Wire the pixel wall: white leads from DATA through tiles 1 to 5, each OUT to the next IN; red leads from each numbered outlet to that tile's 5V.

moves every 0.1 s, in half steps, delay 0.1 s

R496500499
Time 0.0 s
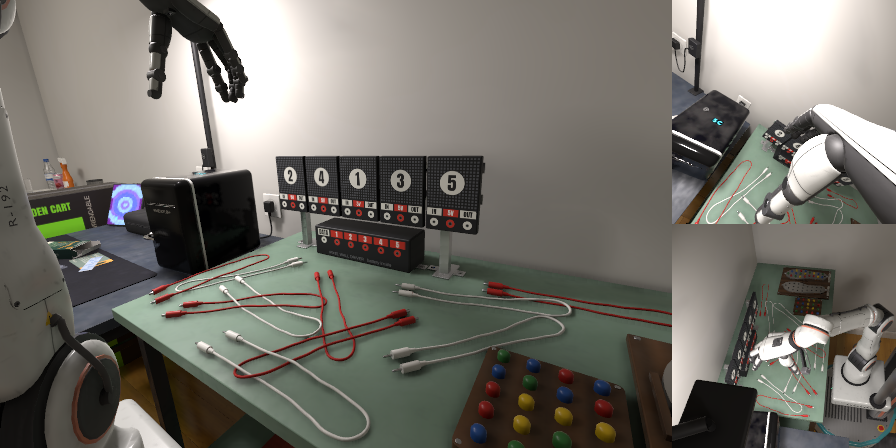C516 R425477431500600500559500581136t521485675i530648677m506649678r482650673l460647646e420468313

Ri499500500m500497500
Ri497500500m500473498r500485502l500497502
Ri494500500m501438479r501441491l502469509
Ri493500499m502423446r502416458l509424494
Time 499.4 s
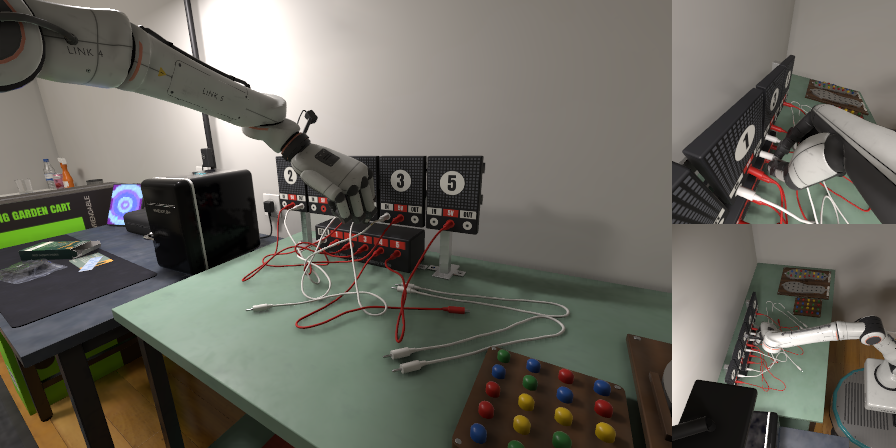C516 R507549422525591534580500440000t532551677i531574678m509562604r486558593l470556583e414477326

Ri497507500
Ri498509501
Ri500507501
Ri502500500
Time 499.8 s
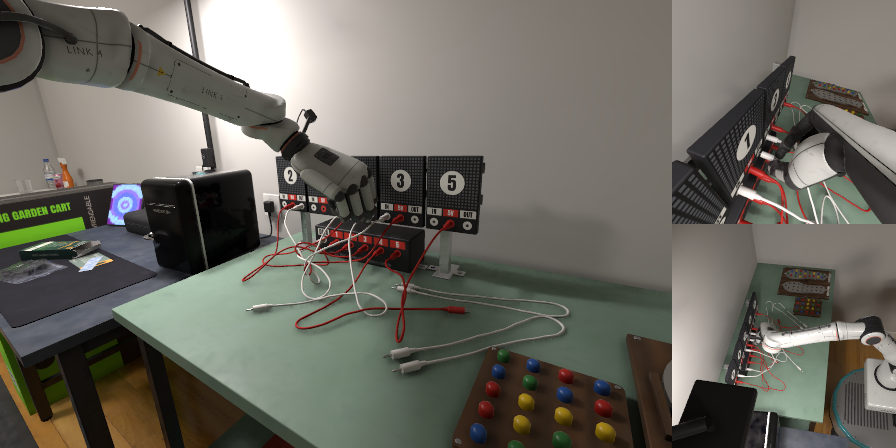C516 R507548422525591534581500441000t532551677i527581678m509562604r486558593l470556583e414476326

Rt498500500i502496499
Ri502495499
R498498499t497500500i501497500
R498494499
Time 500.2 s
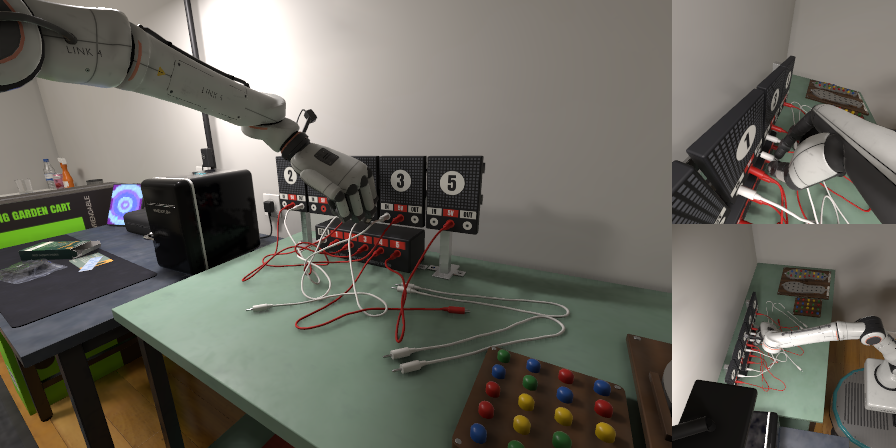C516 R507548422525591534581500441000t531551677i529579678m509562604r486558593l470556583e414476326

R500492497i500498500
R500492497
hold
hold
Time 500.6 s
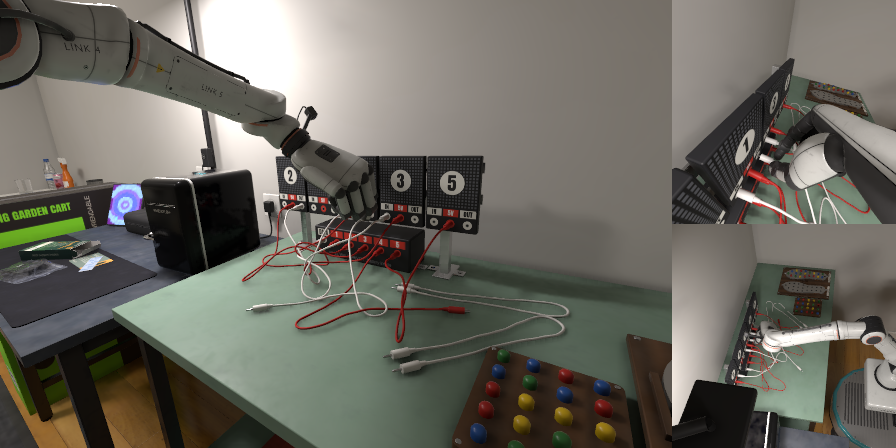C516 R507547422525591534580500441000t529551677i530577678m509562604r486558593l470556583e414476325

hold
R497506500i500501500
R497510500
hold
hold
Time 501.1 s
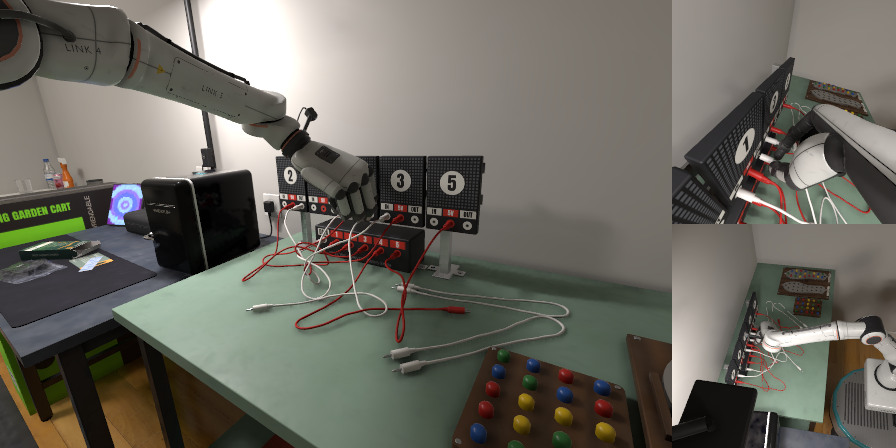C516 R507548422525591534580500441000t529551677i530577678m509562604r486558593l470556583e414476326

hold
Rt501515496
hold
Rt501516496i500499500
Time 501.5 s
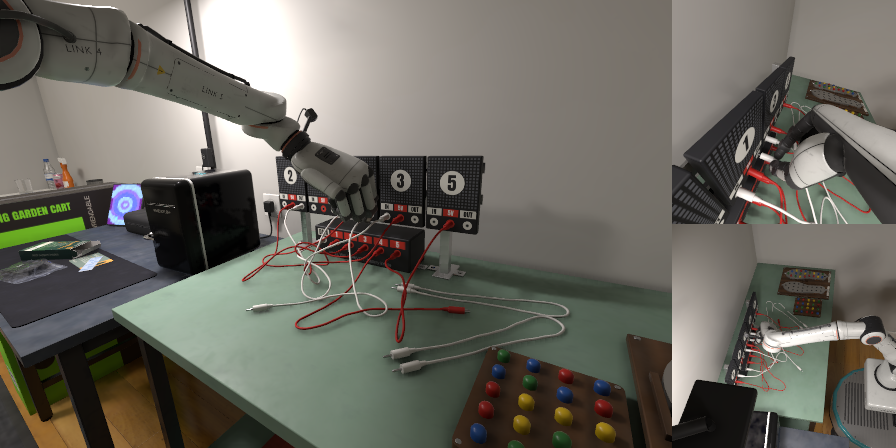C516 R507548422525591534581500441000t529556676i530579678m509562604r486558593l470556583e414476326

Rt502520493i500496499
Rt502525491i499493498
Rt502528488i499489497
Rt501526488i498486496
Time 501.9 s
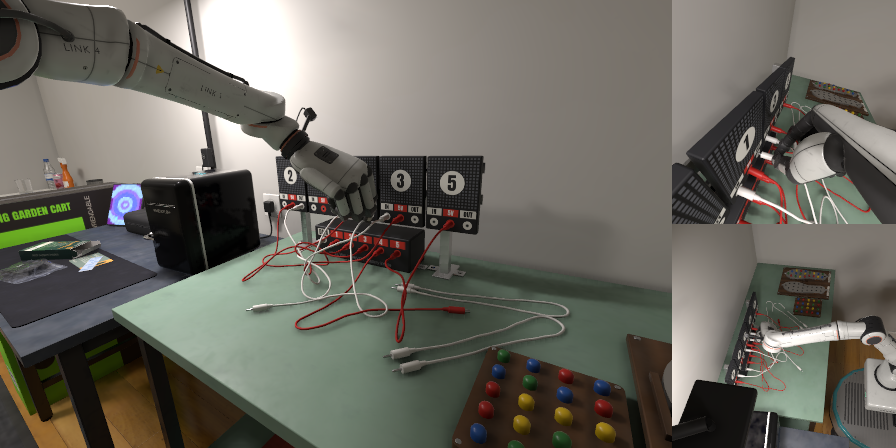C516 R507547422525591534581500441000t530565674i530581679m509562604r486558593l470556583e414476325

Rt501520490i499484495
Rt502515492i499481493
hold
hold
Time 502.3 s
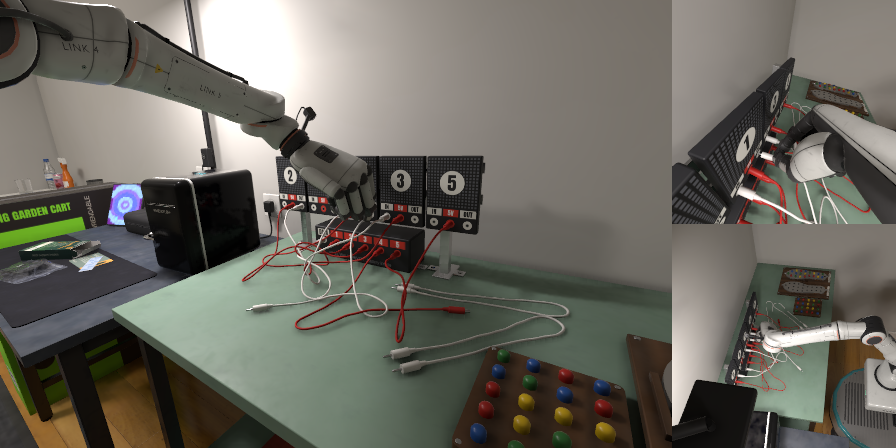C516 R507547422525591534581500441000t530568673i530580680m509562604r486558593l470556583e414476325

Rt500498500
Rt500497500
hold
R497504500t501502499
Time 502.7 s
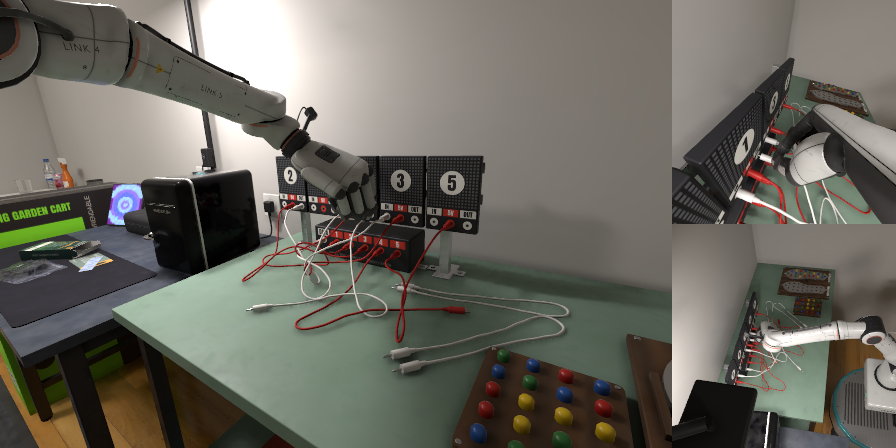C516 R507547422525591534581500441000t530563674i530576678m509562604r486558593l470556583e414476325

hold
Rt501505499
hold
hold
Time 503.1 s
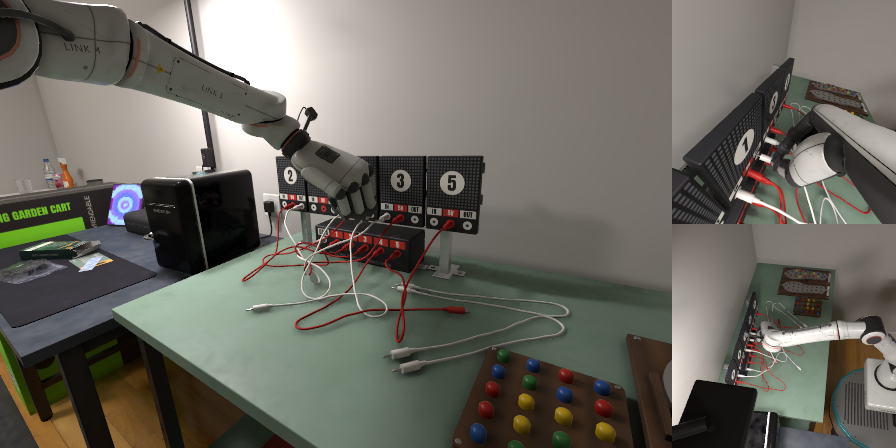C516 R507547421525591534580500441000t530560675i530573677m509562604r486558593l470556583e414476325

Rt499491502
hold
hold
Rt499497501
Rt499498501
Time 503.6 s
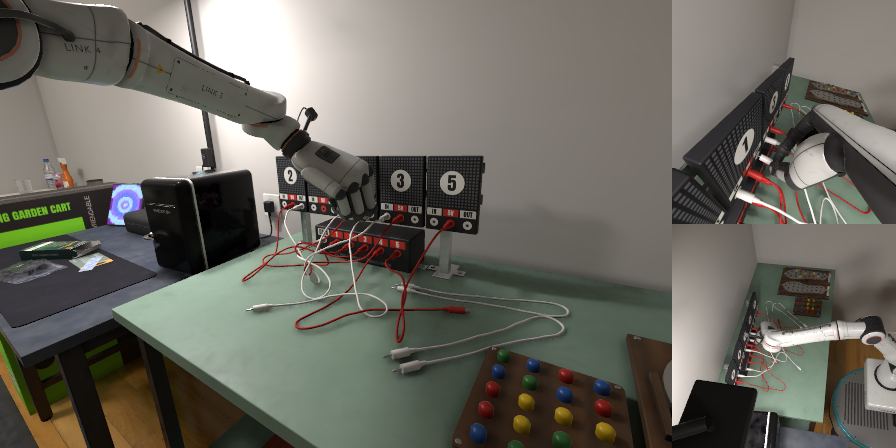C516 R507547421525591534580500441000t529552677i529567675m509562604r486558593l470556583e414476325

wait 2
Rt500501500
Rt500503500
Rt500503499
Rt500502499
hold
Rt501502499
Rt501503499
R493504503
R492506504t501503499
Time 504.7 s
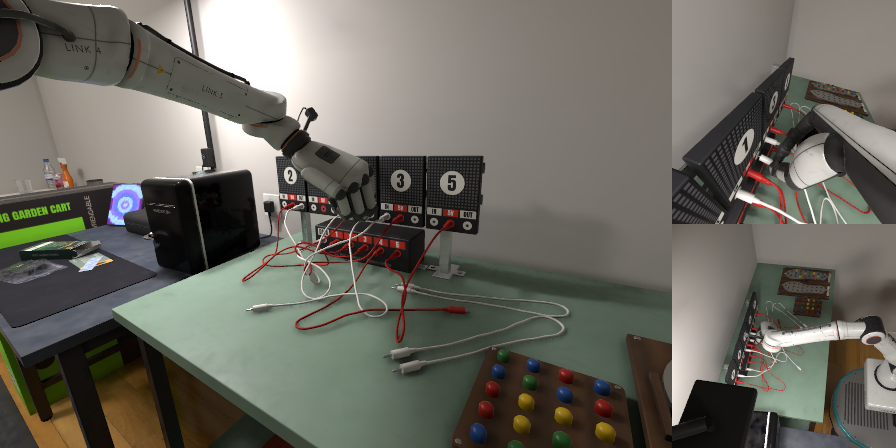C516 R507547421525591534580500440000t529551677i529567675m509562604r486558593l470556583e414476325

R492510504t500503499
R493512503
R493512503
Rt499498501
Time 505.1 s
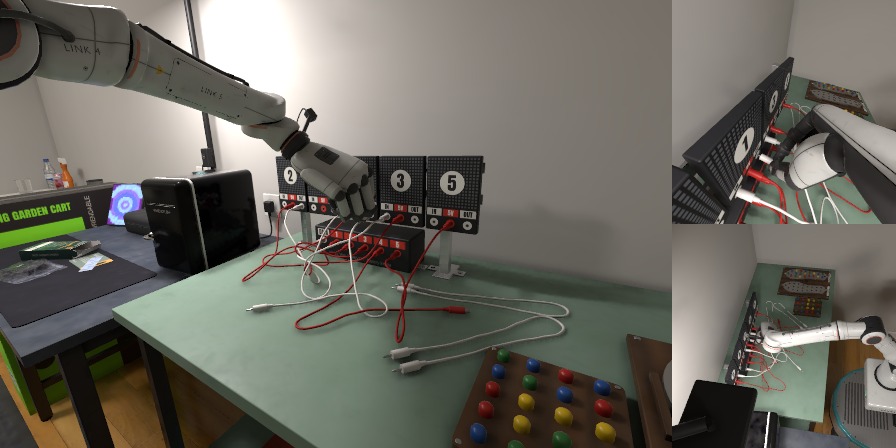C516 R507548422525590534580500440000t529552676i529568675m509562604r486558593l470556583e414476326

Rt498497502
Rt498496502
hold
Rt499500500i500509503
Rt501502499i501514504
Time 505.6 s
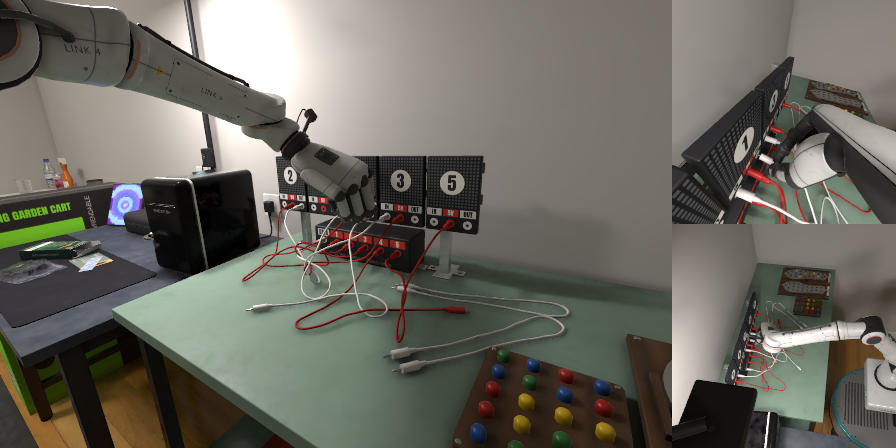C516 R507548422525591534580500440000t527548678i529568675m509562604r486558593l470556583e414476326

Rt501503499i500514504
Ri501513503
Ri500502500
Ri500498499
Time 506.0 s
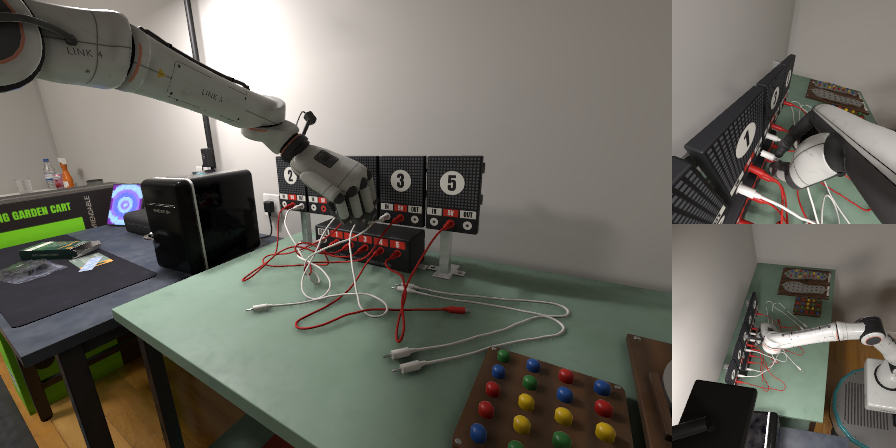C516 R507549422525591534581500441001t528551677i530585680m509562604r486558593l470556583e414477326

hold
Ri500497499
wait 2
Rt501509498i499490496
hold
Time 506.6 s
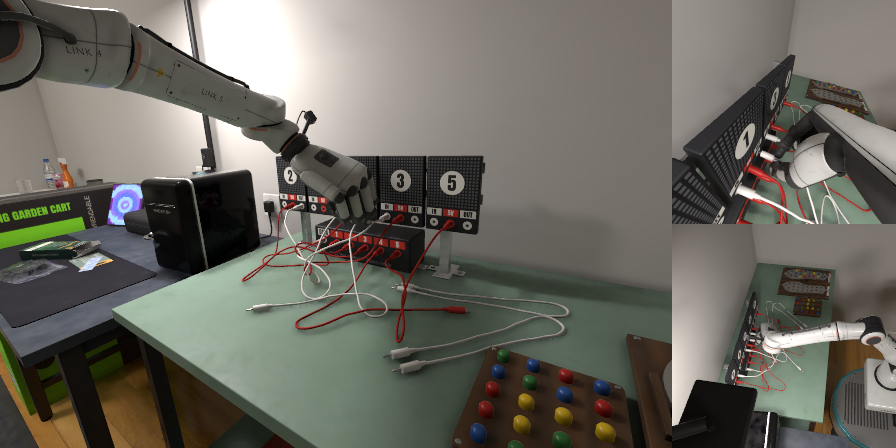C516 R507549422525591534581500441000t528551677i530580678m509562604r486558593l470556583e414476326

Rt501509498i499491496
Rt502514496i500486494
Rt502519494i499482492
Rt503524491
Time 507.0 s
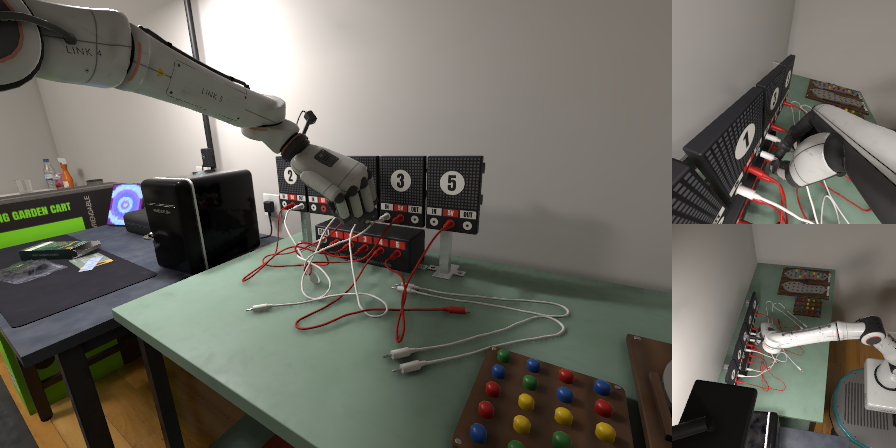C516 R507549422525591534580500441000t528554677i529577677m509562604r486558593l470556583e414476326

Rt502528489
Rt503532486
Rt503535484
hold
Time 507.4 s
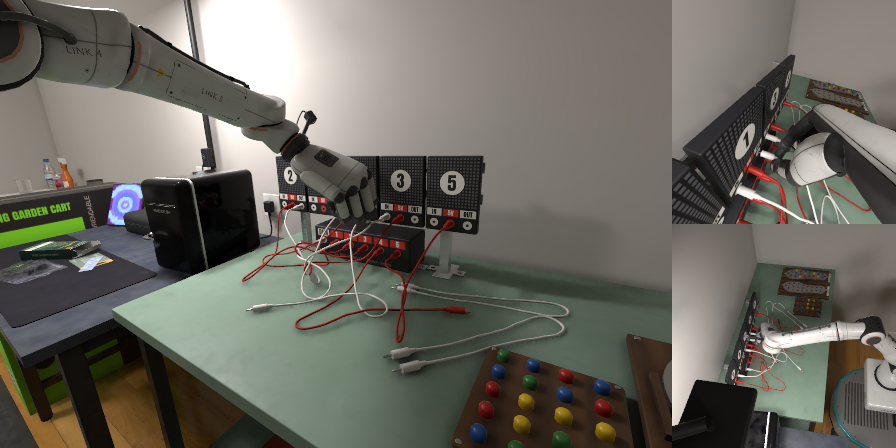C516 R507549422525591534580500441000t528557676i530578677m509562604r486558593l470556583e414476326

hold
R497498500
R496492502
hold
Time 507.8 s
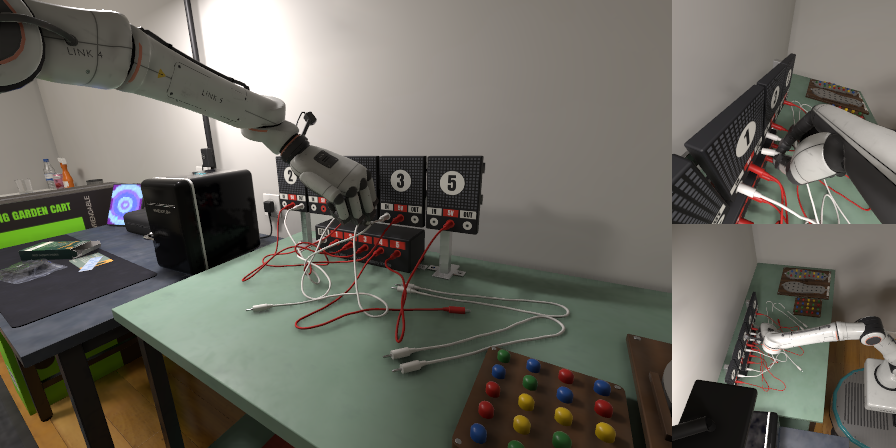C516 R506549422524591534581500441000t528566673i530580678m509562604r486558593l470556583e414477326

hold
hold
R496496502
R495498504
R492500504
